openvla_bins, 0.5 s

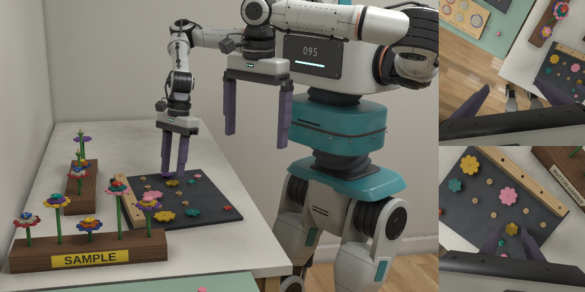R -137 72 1562, -11 98 19, -75 -21 63, 52. L 76 -22 1132, -1 95 30, -75 -21 63, 128. Camera 602, 1 -95 -30

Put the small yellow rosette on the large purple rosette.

128 148 135 128 128 128 103 128 128 128 128 128 128 255
